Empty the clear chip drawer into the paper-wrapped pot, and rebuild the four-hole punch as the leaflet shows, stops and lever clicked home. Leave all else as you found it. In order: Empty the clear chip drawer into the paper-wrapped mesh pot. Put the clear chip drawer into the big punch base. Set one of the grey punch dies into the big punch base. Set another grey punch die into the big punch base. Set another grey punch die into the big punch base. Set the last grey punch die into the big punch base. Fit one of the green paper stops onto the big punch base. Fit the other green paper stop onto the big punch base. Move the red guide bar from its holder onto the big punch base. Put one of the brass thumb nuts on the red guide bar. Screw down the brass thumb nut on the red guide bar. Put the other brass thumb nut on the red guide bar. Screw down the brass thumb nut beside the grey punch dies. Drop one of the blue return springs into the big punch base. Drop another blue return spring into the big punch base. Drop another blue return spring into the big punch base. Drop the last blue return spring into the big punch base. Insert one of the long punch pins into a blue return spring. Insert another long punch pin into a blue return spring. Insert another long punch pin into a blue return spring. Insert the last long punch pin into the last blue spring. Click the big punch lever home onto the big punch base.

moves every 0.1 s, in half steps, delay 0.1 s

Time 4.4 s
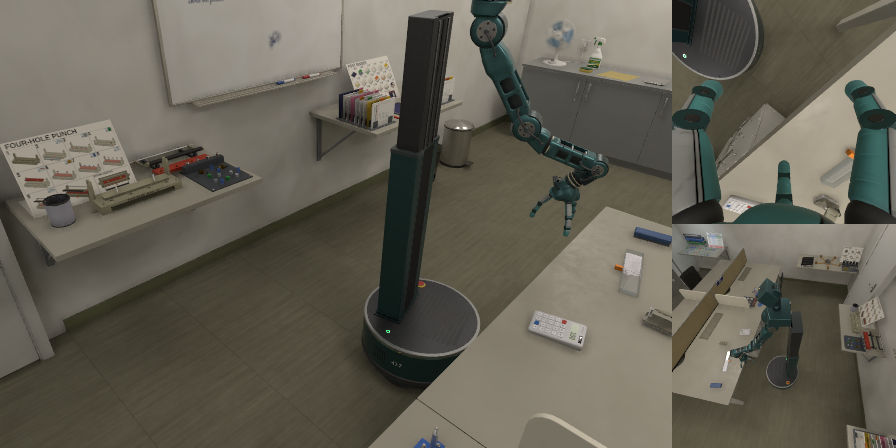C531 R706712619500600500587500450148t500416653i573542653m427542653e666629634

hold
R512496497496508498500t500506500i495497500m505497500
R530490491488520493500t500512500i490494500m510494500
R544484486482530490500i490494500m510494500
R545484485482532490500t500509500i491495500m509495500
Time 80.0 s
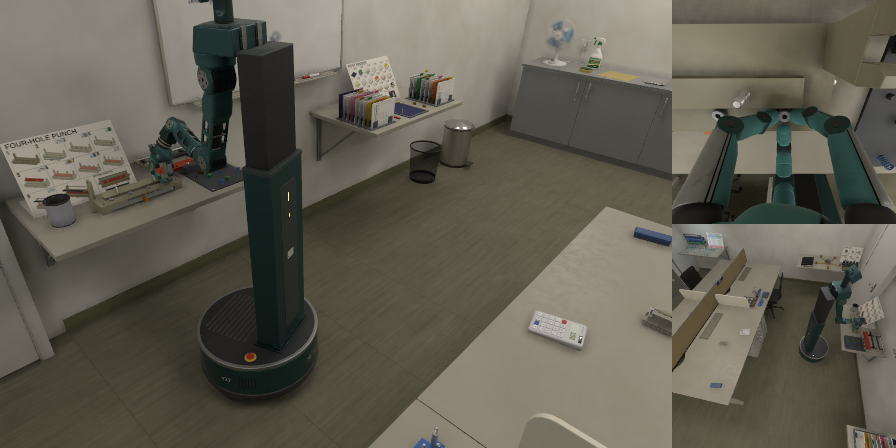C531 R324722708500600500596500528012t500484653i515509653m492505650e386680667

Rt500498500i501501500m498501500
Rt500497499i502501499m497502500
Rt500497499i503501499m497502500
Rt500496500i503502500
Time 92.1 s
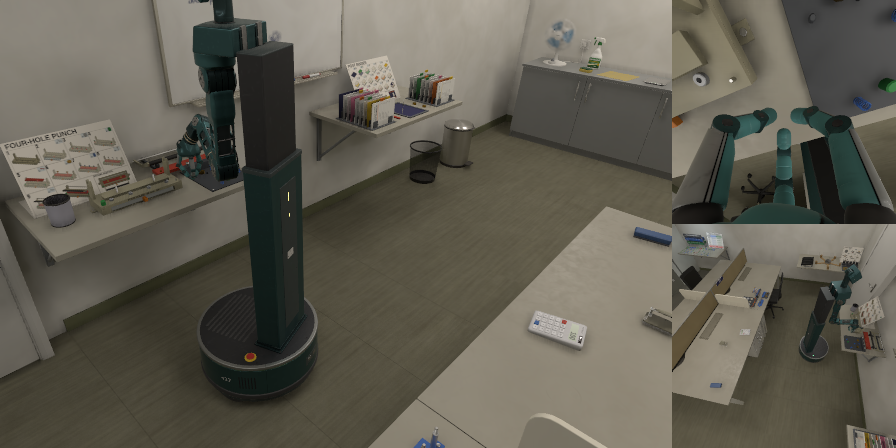C531 R356717713499600500599501487020t500481653i516509653m484509652e401684656

R594504568501522497500
R592504567502520499500
R590504566502518499500
R571512552501514497500
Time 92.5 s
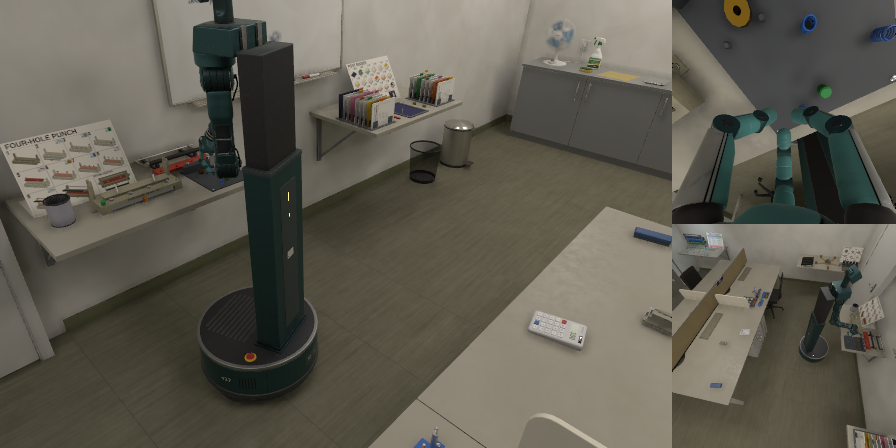C531 R377718729499600500596501471020t500481653i516509653m484509652e402683662

R544524531499510498500
R519526514
R505514504502502499500
R500504500
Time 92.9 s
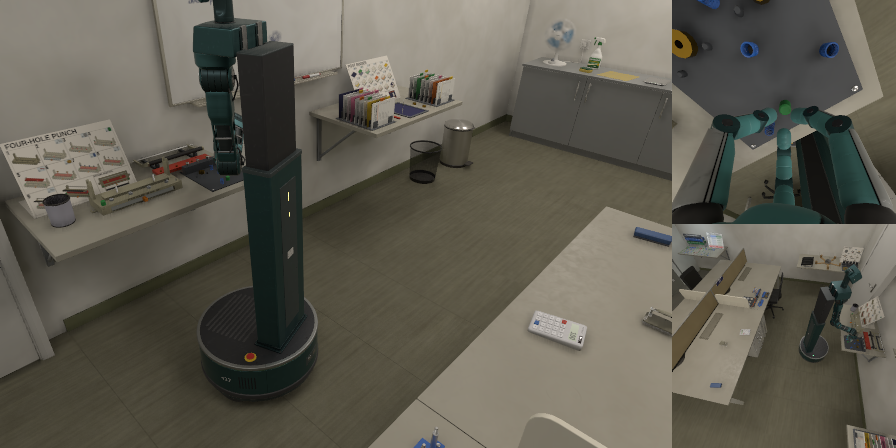C531 R383722733499600500594500467020t500481653i516509653m484509652e403683664

hold
hold
hold
hold
hold
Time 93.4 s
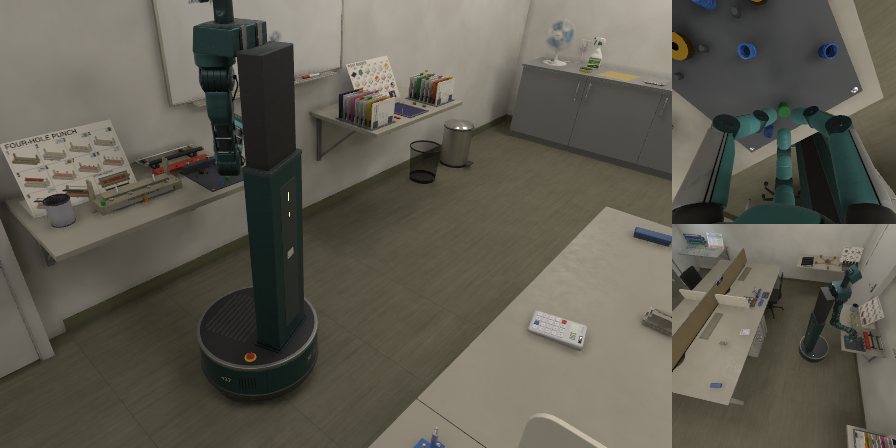C531 R383722733500600500594500467020t500481653i516509653m484509652e403683664

R500514500
R500528500
R499536503
R499532503
R500520500
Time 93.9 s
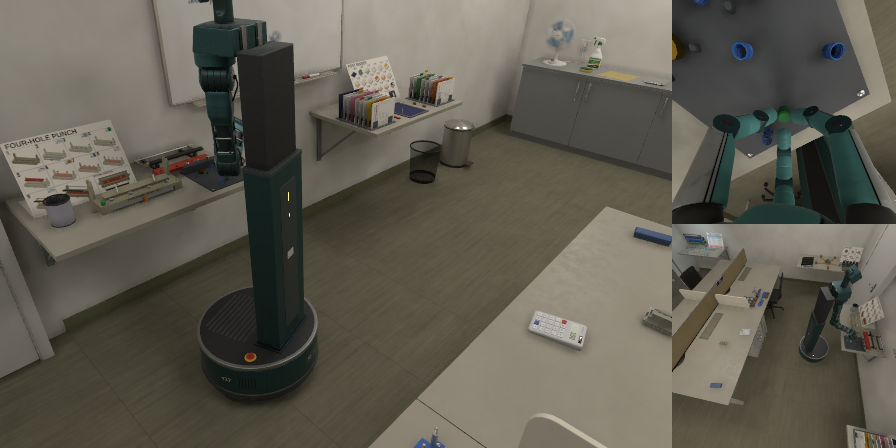C531 R383728733500600500594500467020t500481653i516509653m484509652e403683663

hold
R500500500
Rt500504500i497498500m502499500
Rt500506500i495497500m504498500
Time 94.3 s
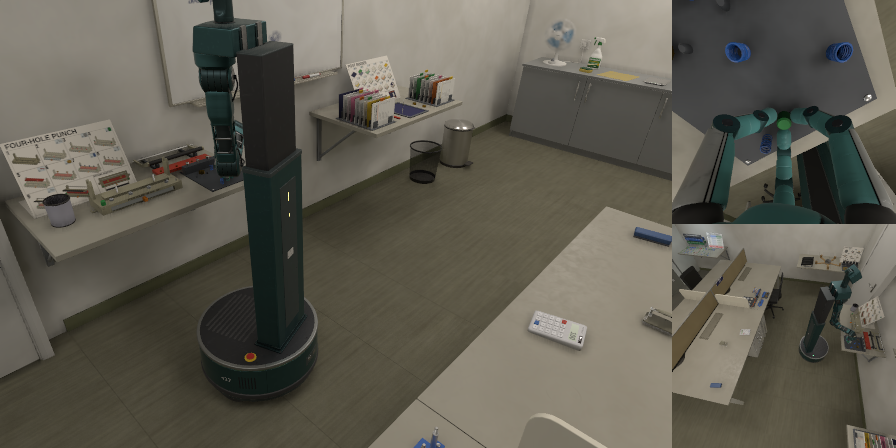C531 R383729733500600500594500467020t500482653i516509653m484509652e403683662

hold
Rt500501500i499499500m504497500
Rt500505497i493496496m506497497
Rt500510494i487493492m512493493
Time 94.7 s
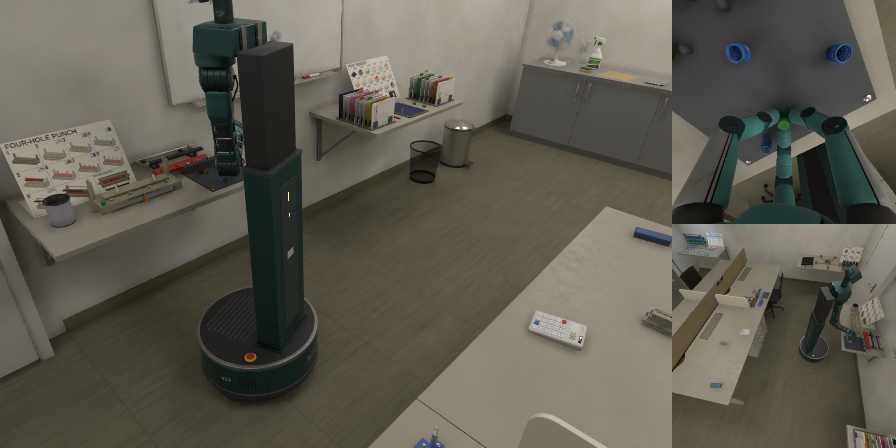C531 R383729733500600500594500467015t500484653i514508653m486508653e403683662

R500498500t500513493i485491490m514492491
R496480498t500510495i488493493m511494493
R488462496
R463452486500490500500
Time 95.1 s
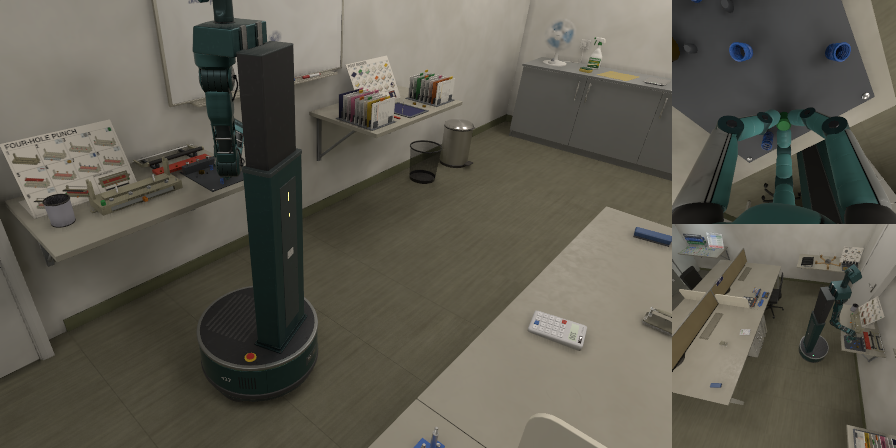C531 R382724733500600500594500467013t500486652i512507652m487508652e403683663

R434452475500480500500
R413462468500478500500
R404474464498478501500t500511495i487492493m512493493
R399484460498478501500i486492492m513492493
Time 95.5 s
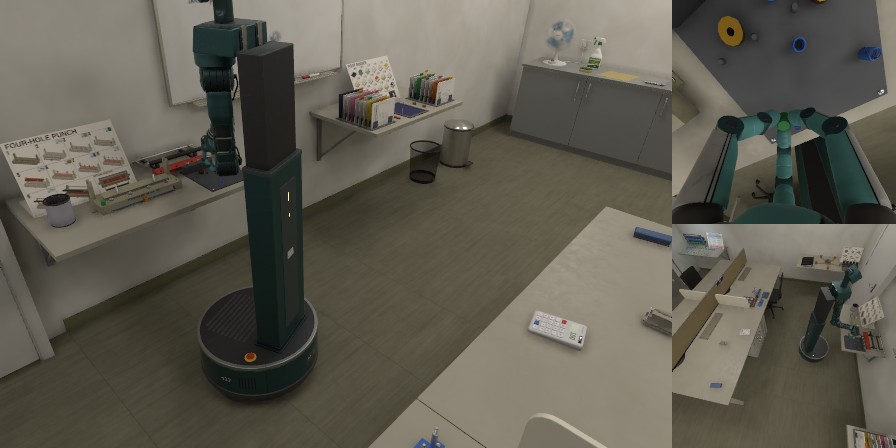C531 R366718727500600500598500480013t500486652i512507652m487508652e400683664

R399486460500476500500t500512494m514492492
R399488460500474500500t500513493i484490490m515491491
R397488461498474501500
R400488462498476501500
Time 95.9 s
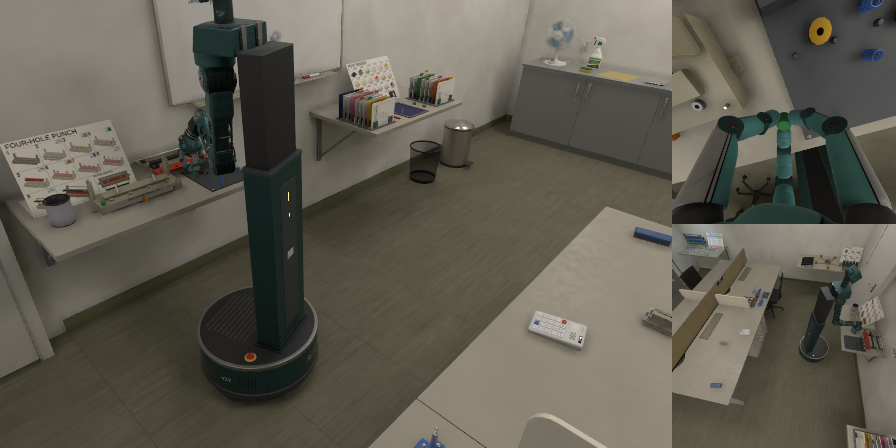C531 R343715718501600500600499500012t500486652i512507652m487508652e394682666

R409492465499480503500t500513494
R439506475499486503500
R468520487499492503500
R491518496
